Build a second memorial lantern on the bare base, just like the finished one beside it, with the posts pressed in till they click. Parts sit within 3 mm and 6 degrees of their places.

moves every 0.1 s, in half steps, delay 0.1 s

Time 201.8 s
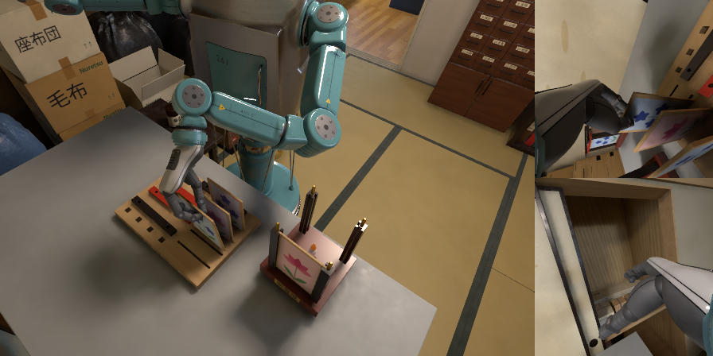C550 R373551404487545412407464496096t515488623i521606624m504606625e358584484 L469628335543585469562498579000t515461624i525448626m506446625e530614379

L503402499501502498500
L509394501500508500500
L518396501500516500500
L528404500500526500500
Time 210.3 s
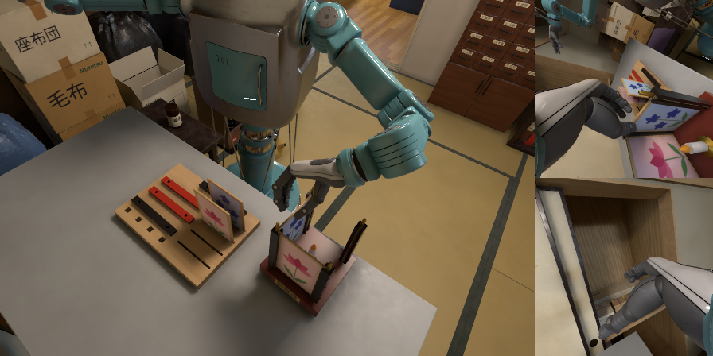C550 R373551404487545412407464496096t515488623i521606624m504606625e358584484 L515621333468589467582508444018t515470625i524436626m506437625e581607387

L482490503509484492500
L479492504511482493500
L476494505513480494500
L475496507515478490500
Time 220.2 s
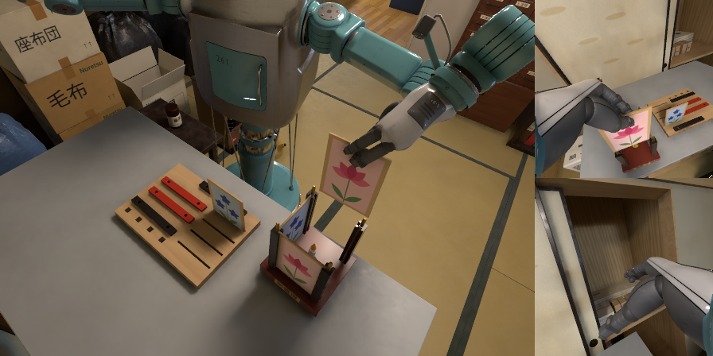C550 R373551404487545412407464496096t515488623i521606624m504606625e358584484 L538584335462588527558500582000t516460625i524447626m506446625e590590390

L500498500
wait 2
L500502500501502503500
L501502498504504505500
L503502499506504506500
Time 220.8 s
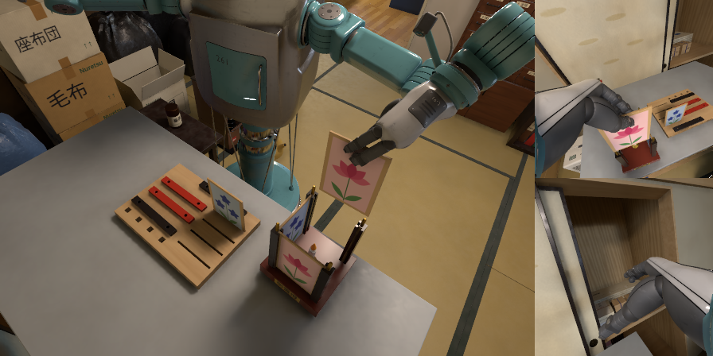C550 R373551404487545412407464496096t515488623i521606624m504606625e358584484 L538583335461588528558500581000t516460625i524447626m506446625e589590390

L501502498506504506500
hold
hold
hold
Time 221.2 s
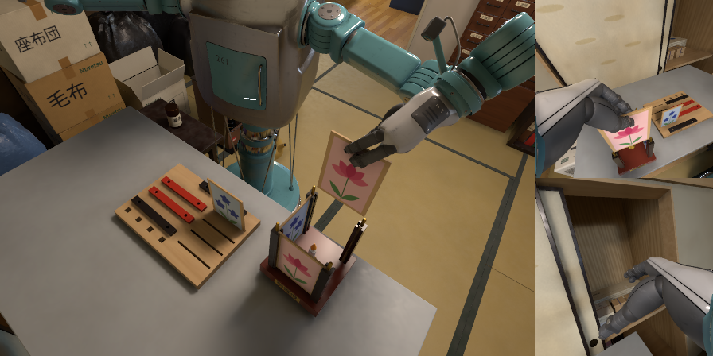C550 R373551404487545412407464496096t515488623i521606624m504606625e358584484 L538584335459585532560499580000t516460625i524447626m506446625e588590389

hold
L497504501
L497514501
L500524500
L500530500
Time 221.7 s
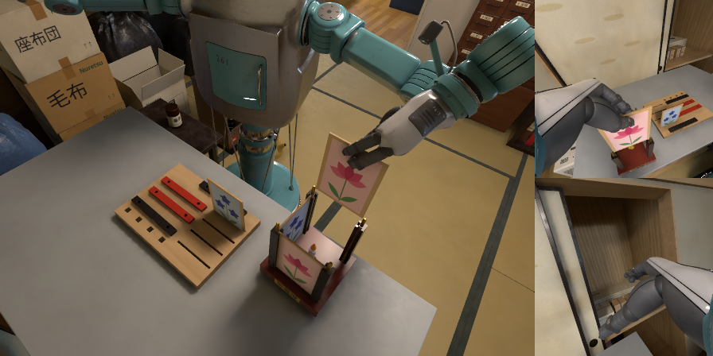C550 R373552404487545412407464496096t515488623i521606624m504606625e358584484 L538585335459586532560499580000t516460625i524447626m506446625e589591390

L500530500
L500530500
L500528500
L500518500
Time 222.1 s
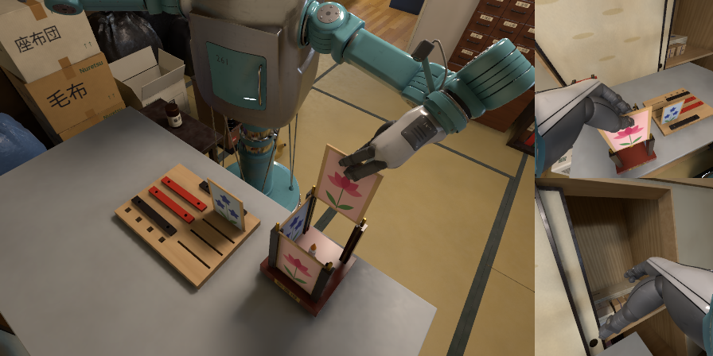C550 R373551404487545412407464496096t515488623i521606624m504606625e358584484 L538592335459586532560499580000t516460625i524447626m506446625e591593392

hold
hold
hold
L500520500
L500542500t499483494i498509497
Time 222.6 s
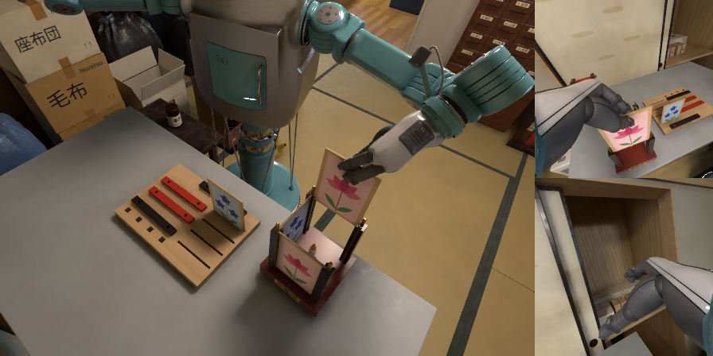C550 R373551404487545412407464496096t515488623i521606624m504606625e358584484 L538593335459586532560499580000t516460625i524447626m506446625e592594393

L502556501
L502560501
L500562500
L500562500
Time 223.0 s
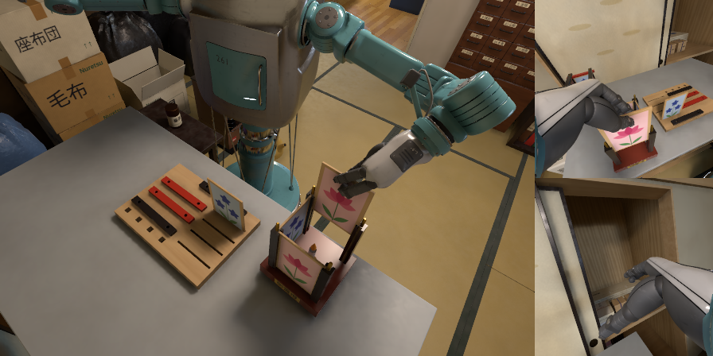C550 R373551404487545412407464496096t515488623i521606624m504606625e358584484 L538604335459586532560499580000t515460625i525447626m506446625e596596398

L500562500
L501562498
L501562498
L500558500e509502512
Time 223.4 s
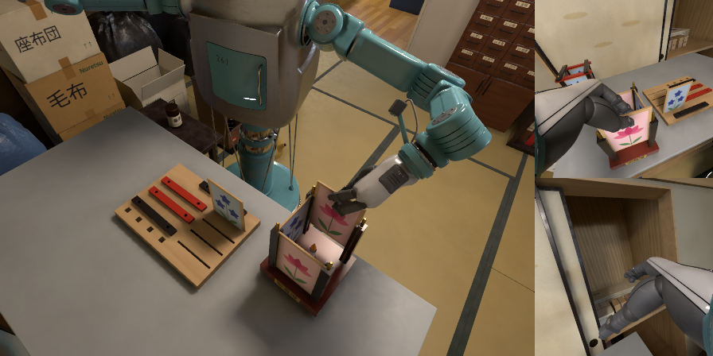C550 R373551404487545412407464496096t515488623i521606624m504606625e358584484 L538618335459586532561499580000t515460625i525447626m506446625e599598401

L500548500e507500508
L500534500
L500518500
hold
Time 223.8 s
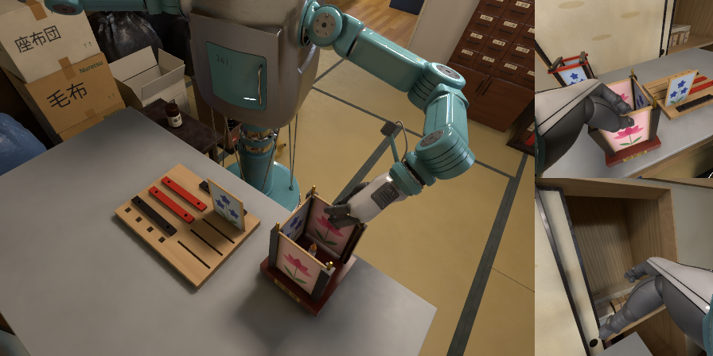C550 R373551404487545412407464496096t515488623i521606624m504606625e358584484 L538628335459585532561499580000t515460625i525447626m506446625e600599403

hold
Lt500491497i499505498m500504498
Lt500501500i500501500m500501500
Li500499500m500499500
Lt500501500i499498500m500498500
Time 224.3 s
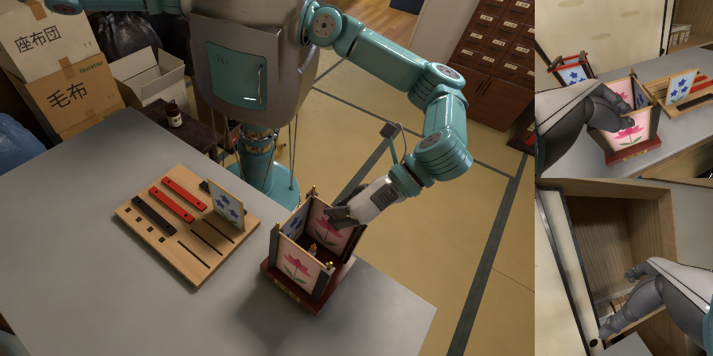C550 R373551404487545412407464496096t515488623i521606624m504606625e358584484 L538628335459586532561499580001t516462625i525446627m507445625e600599403

Lt500501500i500495501m500497500
Lt500502500i500495500m500497500
Lt500507499i501487500m500492500
Li500489499
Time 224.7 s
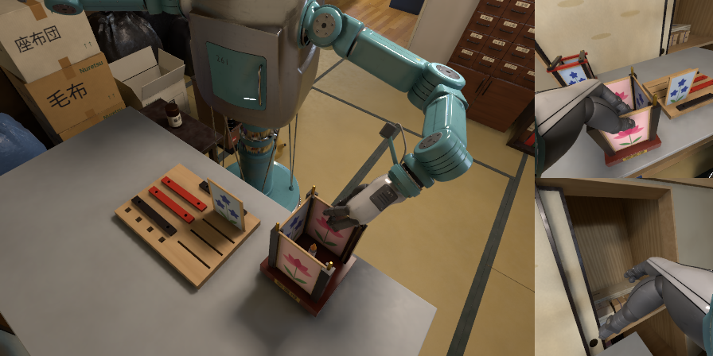C550 R373551404487545412407464496096t515488623i521606624m504606625e358584484 L538629335459586532561499580006t516464625i524445627m507442625e600599403

Lm500496500
Li499498499
Li500501499
hold
Li500501500
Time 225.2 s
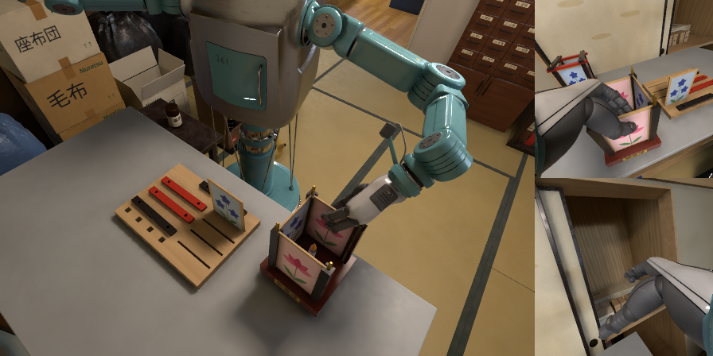C550 R373551404487545412407464496096t515488623i521606624m504606625e358584484 L538628335459586532561499580018t516470624i524437625m507436625e600599403

hold
L500490500
L500476500
L497460501t500499500
L492446502
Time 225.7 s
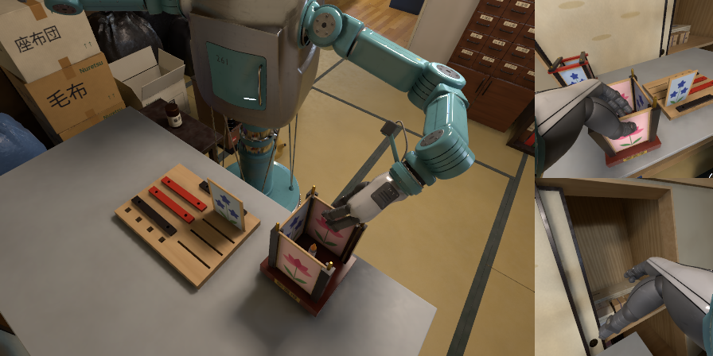C550 R373551404487545412407464496096t515488623i521606624m504606625e358584484 L538626335459585532560499580018t516470624i524437626m507436625e600598403

L483438506
L469440510
L453452514
L436468519
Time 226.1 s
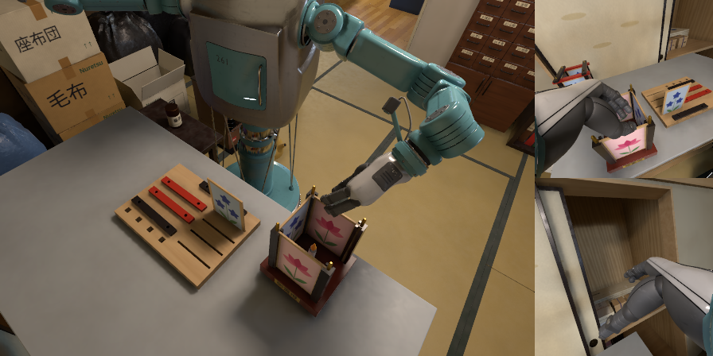C550 R373551404487545412407464496096t515488623i521606624m504606625e358584484 L534614336459586532560499580018t516469624i524437626m507436625e598598400

L422484524502500501500
L407500529502502501500
L400516530
L398528529
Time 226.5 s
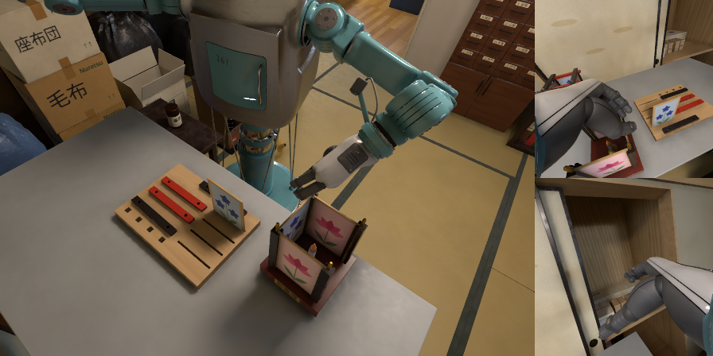C550 R373551404487545412407464496096t515488623i521606624m504606625e358584484 L518610341460585533561498579018t516469624i524437626m507436625e593601395

L400538530502500501500
L402544529
L408546528
L413546526500502500500
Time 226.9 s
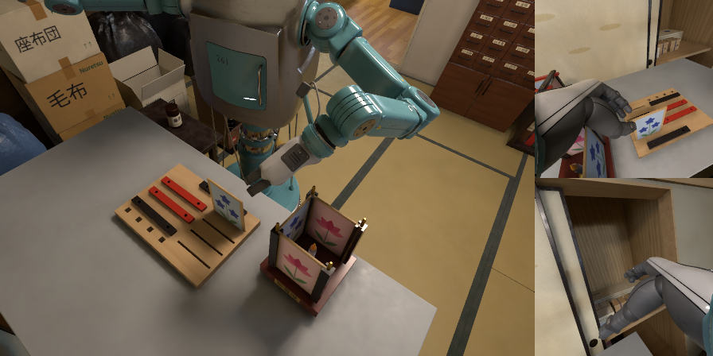C550 R373551404487545412407464496096t515488623i521606624m504606625e358584484 L496618348460585534561498579018t516469624i524437626m507436625e584608389

L429540524
L446532517e471516490
L468520512
L486508504
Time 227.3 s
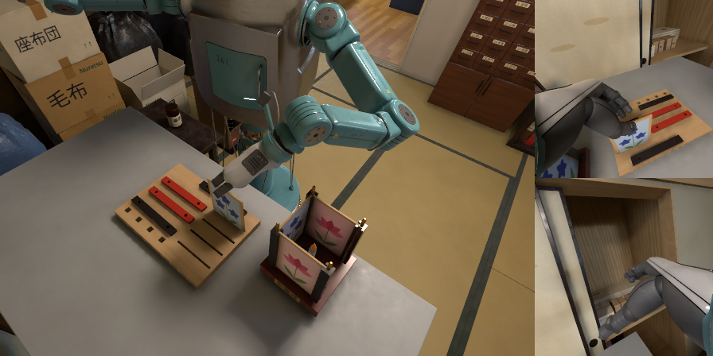C550 R373552404487545412407464496096t515488623i521606624m504606625e358584484 L481626353460585534562497579017t516469624i524437626m507436625e575613386

L497502501
hold
hold
L500520500502500501500
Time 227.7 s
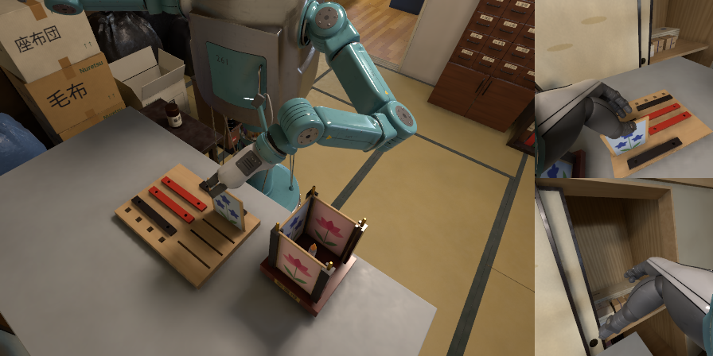C550 R373551404487545412407464496096t515488623i521606624m504606625e358584484 L479627353460585534562498579017t516469624i524437626m507436625e574614386

L500540500t499498500i500504500m500503500
L500544500t499495500i500506500m500505500
L500534500i500506500m500505500
L500520500t500495500i500506500m500505500
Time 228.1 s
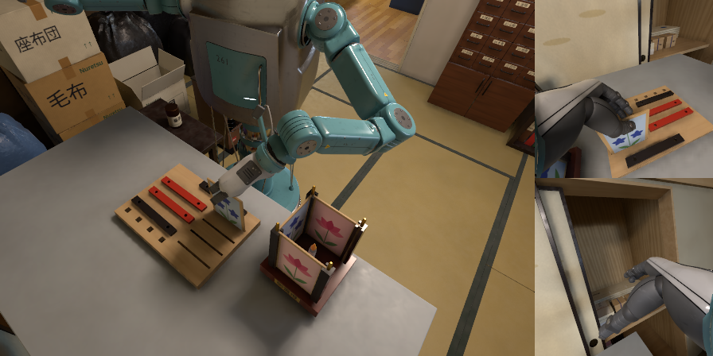C550 R373552404487545412407464496096t515488623i521606624m504606625e358584484 L479634353460585535562497579011t515466624i524441626m507440625e575616387

Lt500496500i500506500m500505500
Lt500496500i500506499m500505500
Lt500495500m500505500
Lt500497499i499503499m500501499
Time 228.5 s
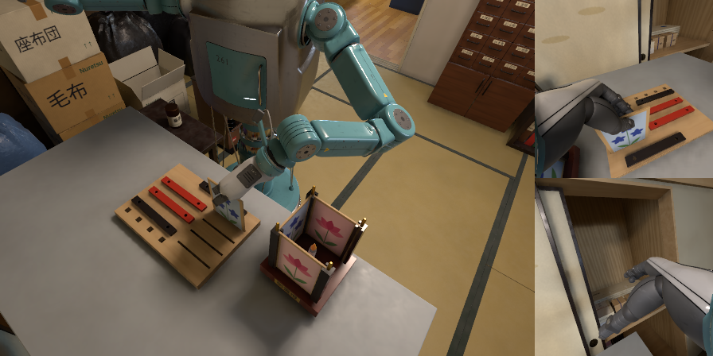C550 R373551404487545412407464496096t515488623i521606624m504606625e358584484 L479636353460585535562497579002t515463625i524447626m507446625e575617388

Lt501491496i498505498m499502498
Lt502485494i498508497m499505497
Lt502484494i498509497m499506497
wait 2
L500484500
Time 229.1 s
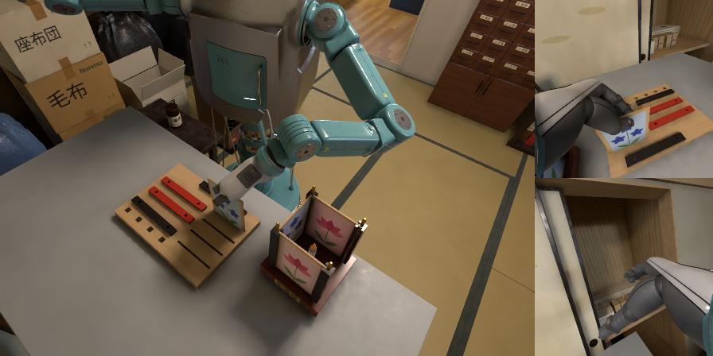C550 R373551404487545412407464496096t515488623i521606624m504606625e358584484 L479636353460585535562497579000t515461624i524448626m506447625e575617388

L500468500
L501450498
L503436499500498500500
L510418494500494500500
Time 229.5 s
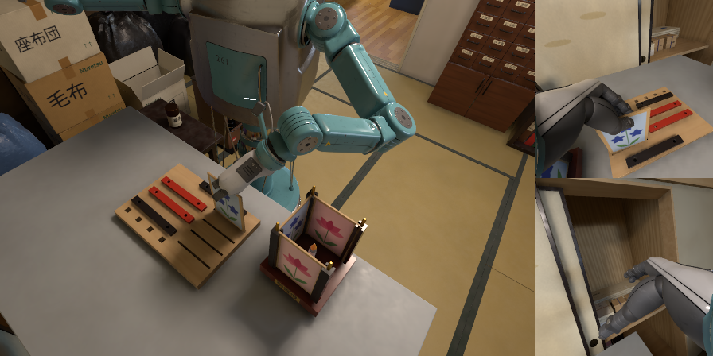C550 R373551404487545412407464496096t515488623i521606624m504606625e358584484 L479630353460585535562497579000t515461624i524448626m506447625e574615387

L518404489500488500500
L528400484498480499500
L538404478498474499500
L545412473500468500500
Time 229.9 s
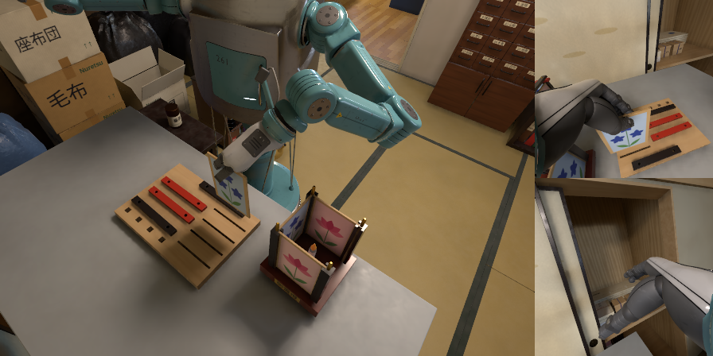C550 R373551404487545412407464496096t515488623i521606624m504606625e358584484 L482611351457585530554498584000t515461624i524448626m506447625e574607383

L550422469500464500500
L553434468500462500500
L553444468500464500500
L550452469498464499500
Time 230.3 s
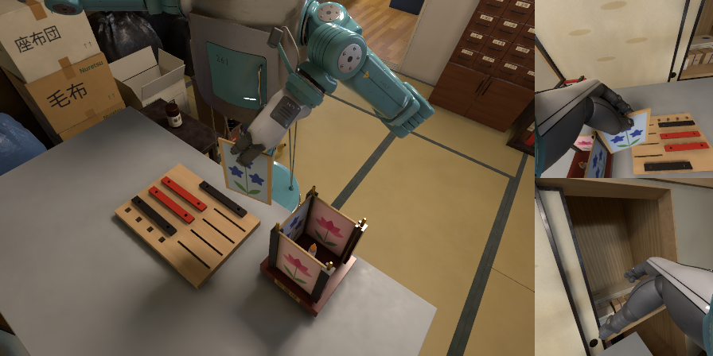C550 R373552404487545412407464496096t515488623i521606624m504606625e358584484 L493594344450585518531498595000t515461624i524448626m506447625e576598382

L550460469498462499500
L550466469498462499500
L550468469500464500500
L552472470500464500500
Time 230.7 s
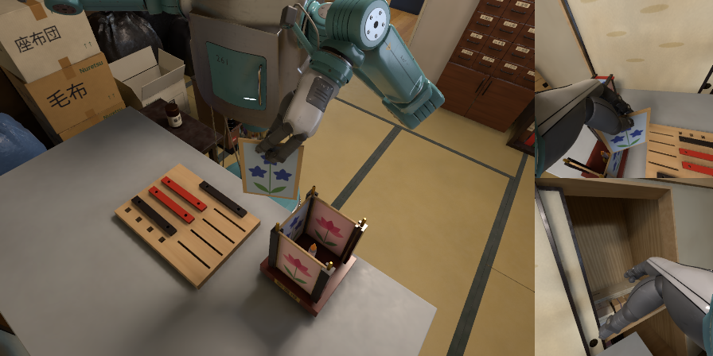C550 R373552404487545412407464496096t515488623i521606624m504606625e358584484 L504585337448585503504499600000t515461624i524448626m506447625e579593383

L553478468498462499500
L550482469498462499500
L548484468498462499500
L548486468498462499500
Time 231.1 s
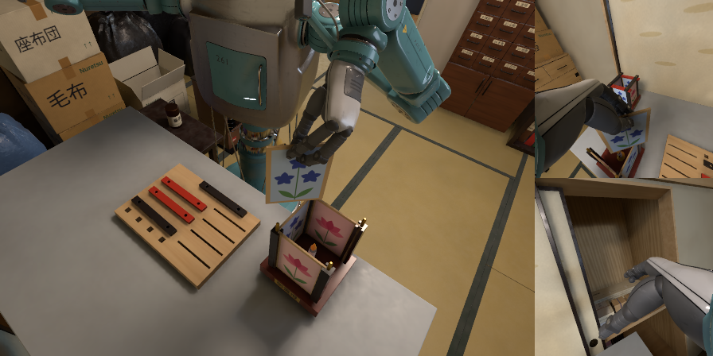C550 R373551404487545412407464496096t515488623i521606624m504606625e358584484 L515579330449585489477499597000t515461624i524448626m506447625e580590384

L550490469500464500500e505486503
L550494469500464500500
L550496469500462500500
L547502470498464499500
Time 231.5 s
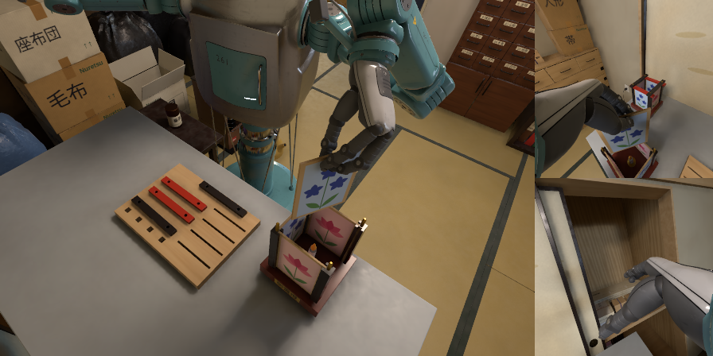C550 R373551404487545412407464496096t515488623i521606624m504606625e358584484 L526577322454585475451499587000t515461624i524448626m506447625e581587384

L545508470498466499500
L537514475500470500500
L531518479500474500500
L522526485498482499500i497509496
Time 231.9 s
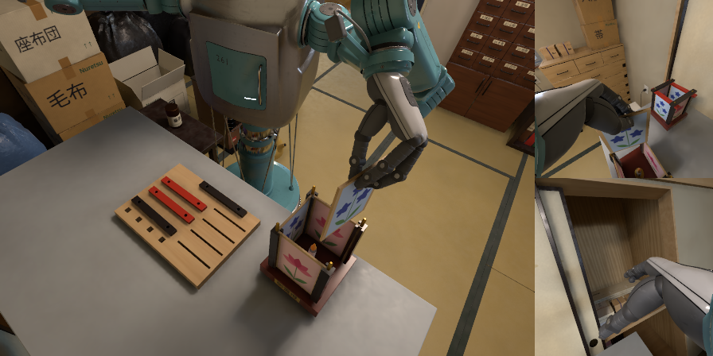C550 R373551404487545412407464496096t515488623i521606624m504606625e358584485 L536578316461585464431499572000t515461624i524448626m506447625e580587384

L515528490500488500500
L507518495500494500500
hold
hold
